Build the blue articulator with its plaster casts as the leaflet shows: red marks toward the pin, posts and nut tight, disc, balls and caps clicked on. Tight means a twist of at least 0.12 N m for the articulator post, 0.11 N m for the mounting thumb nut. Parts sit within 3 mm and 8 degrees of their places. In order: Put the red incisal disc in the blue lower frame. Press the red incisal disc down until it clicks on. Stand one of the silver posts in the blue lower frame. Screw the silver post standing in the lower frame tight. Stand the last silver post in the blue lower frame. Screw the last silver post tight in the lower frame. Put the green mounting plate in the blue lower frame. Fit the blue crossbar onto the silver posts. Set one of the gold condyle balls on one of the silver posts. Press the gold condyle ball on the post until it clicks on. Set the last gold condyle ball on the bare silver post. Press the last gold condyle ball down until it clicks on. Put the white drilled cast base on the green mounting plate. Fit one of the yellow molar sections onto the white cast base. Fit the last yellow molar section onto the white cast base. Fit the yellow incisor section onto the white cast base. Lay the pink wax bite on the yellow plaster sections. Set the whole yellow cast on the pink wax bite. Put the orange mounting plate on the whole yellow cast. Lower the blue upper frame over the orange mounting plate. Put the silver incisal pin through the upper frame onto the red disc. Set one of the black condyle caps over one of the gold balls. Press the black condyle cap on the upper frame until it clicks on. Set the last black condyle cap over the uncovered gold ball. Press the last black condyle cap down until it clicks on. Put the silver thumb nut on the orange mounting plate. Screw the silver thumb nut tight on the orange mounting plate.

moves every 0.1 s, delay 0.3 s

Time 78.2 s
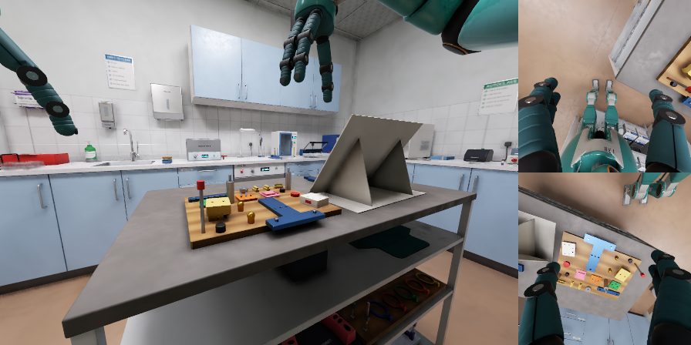C509 R524472331500600500435500424126t500425646i512574647m488574647e590448328 L430491287499600500565501576126t500575645i512426647m488426647e412434215 E450509

hold
R501496499 L501495500e499503500
R502488499501500501500e505485494 L501486499501500501500e498507500
R501483499e509471487 L501481499e501506499
R500487499e510461481 L500488500e504507501
R498498501499500499500e507468483 L498502501499500499500e501514504
R498504502e502484491 L499507501e499513504
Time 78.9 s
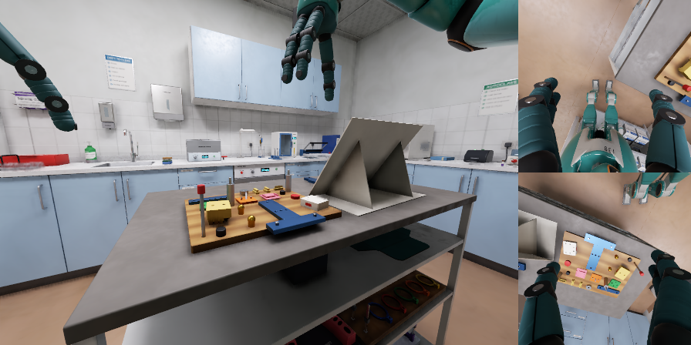C509 R525470330499600501435500424126t500425646i512574647m488574647e591447326 L430488287498600501565500576126t500575645i512426647m488426647e411437215 E450509

Re499499499
L500497501500500500500
R500499500500500500500
R500499500 E519500
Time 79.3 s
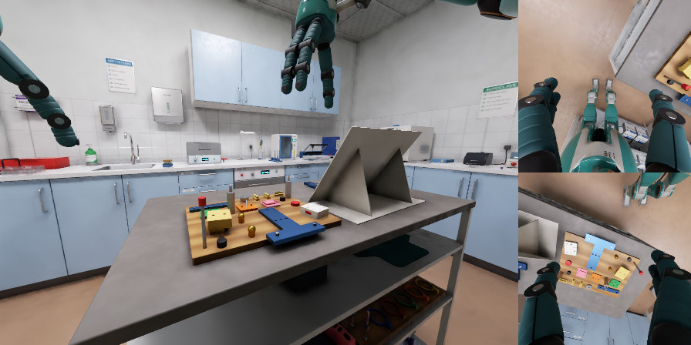C509 R523476331500600500435501424126t500425646i512574647m488574647e593441319 L428495288499600500565500576126t500575645i512426647m488426647e410449217 E450509

hold
hold
hold
hold
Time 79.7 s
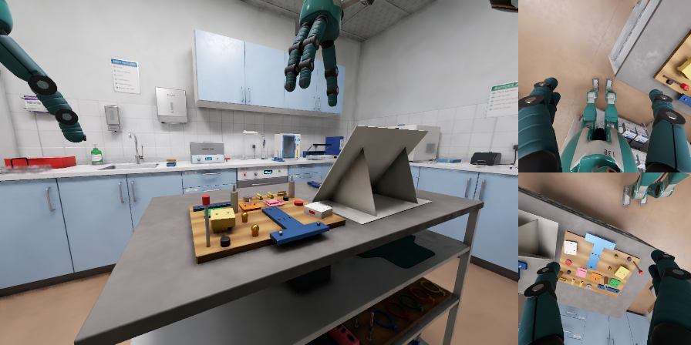C509 R530476331500600500433500426126t500425646i512574647m488574647e599440318 L434495290499600500566500575126t500575645i512426647m488426647e414449219 E452509

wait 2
B500501499
B501502497
B502505495
B502507492
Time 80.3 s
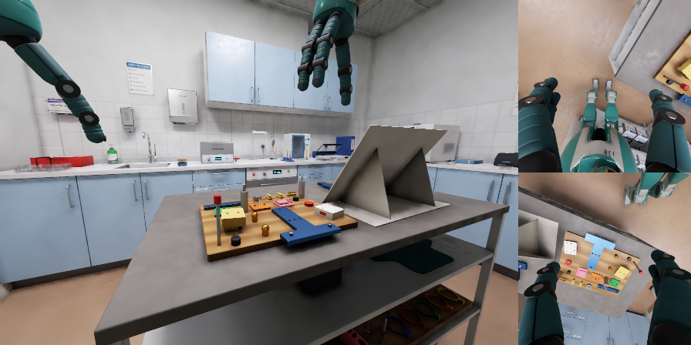C509 R535476330500600500430500429126t500425646i512574647m488574647e604441313 L437495294499600500570500571126t500575645i512426647m488426647e414449224 E454509

L499500499 B503509490
B504511487
B505513485
B505515483
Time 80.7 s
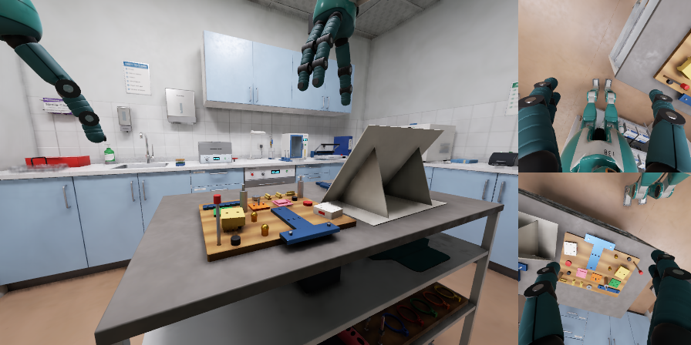C509 R535476330500600500429500429126t500425646i512574647m488574647e604441312 L437495294499600500570501571126t500575645i512426647m488426647e413449224 E454509

B506517481
B507518478
B507520476
B508522474
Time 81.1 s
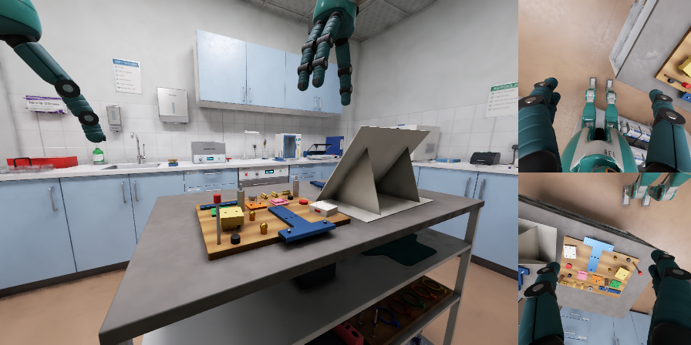C509 R531478327500600500430500429126t500425646i512574647m488574647e600443310 L434497290499600500570501571126t500575645i512426647m488426647e410451220 E454509

B509524472
B509526470
B509527469
B510528467
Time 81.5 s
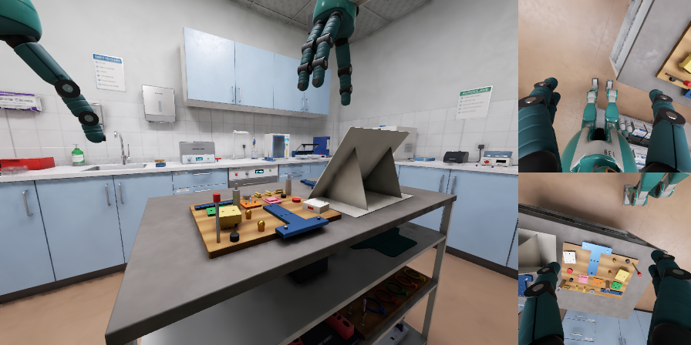C509 R533476328500600500428500430126t500425646i512574647m488574647e602440310 L435494293499600500571501570126t500575645i512426647m488426647e410449224 E454509

B511530465
B512531464
B513532462
B513534461
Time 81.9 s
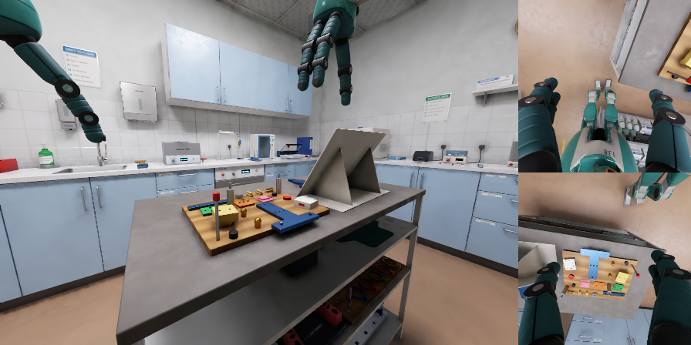C510 R530477332500600500428500430126t500425646i512574647m488574647e599442314 L432496297499600500571501570126t500575645i512426647m488426647e408450228 E454509

B513535460
B513535459
B513536457
B514537456
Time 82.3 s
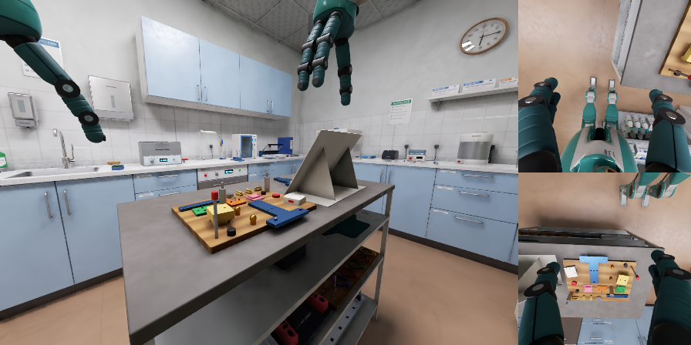C509 R534477328500600500429500430126t500425646i512574647m488574647e602442310 L436496293499600500571501570126t500575645i512426647m488426647e411450223 E454509

R500500500 B514538456
B515538456
B515538455
B515539454
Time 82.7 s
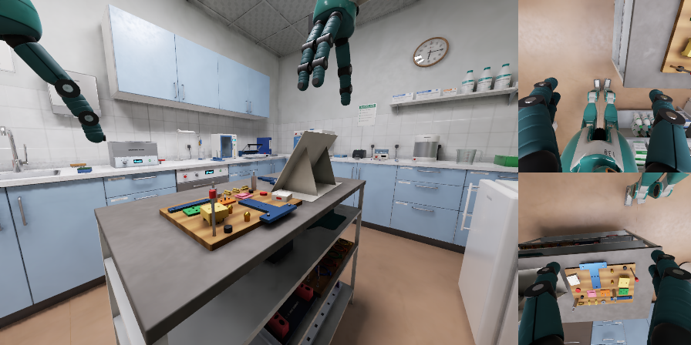C510 R532476328500600500429500430126t500425646i512574647m488574647e601440310 L434494292499600500571501571126t500575645i512426647m488426647e410449223 E454509

B515539454
B515539455
B514539455
B514539454
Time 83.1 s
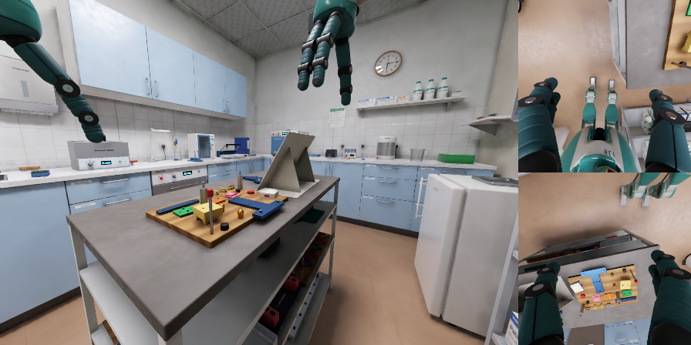C509 R531476329500600500429500430126t500425646i512574647m488574647e599441312 L433495293499600500570501571126t500575645i512426647m488426647e409449224 E454509

B515539454
B515538455
B514538456
B514537457
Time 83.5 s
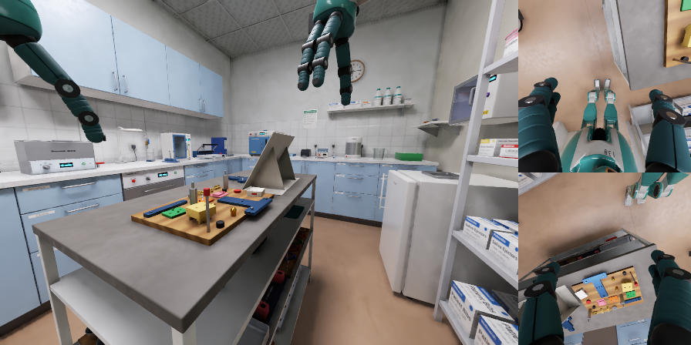C509 R530476329500600500429500430126t500425646i512574647m488574647e599441312 L432495294499600500571501571126t500575645i512426647m488426647e408449224 E454509

B514536457
B514536458
B513535459
B513534460
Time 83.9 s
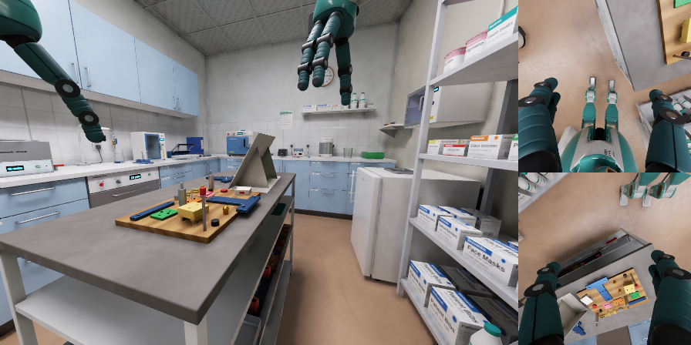C509 R532475329500600500428500430126t500425646i512574647m488574647e600440311 L433494294499600500571501570126t500575645i512426647m488426647e409448225 E454509

B512533462
B512532463
B511530464
B511529466
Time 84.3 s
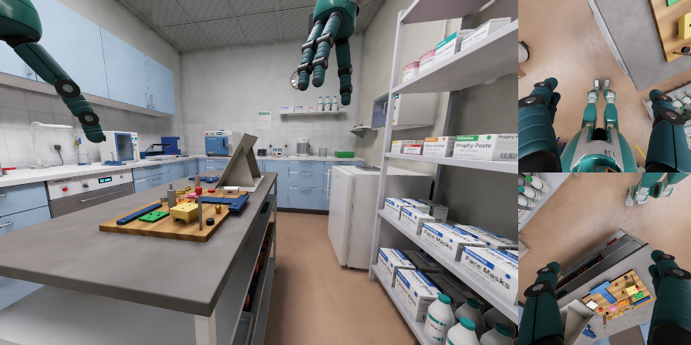C509 R534474329500600500428500430126t500425646i512574647m488574647e603439312 L436493295499600500571501570126t500575645i512426647m488426647e411447225 E454509

B510528468
B509526470
B509524471
B508523473
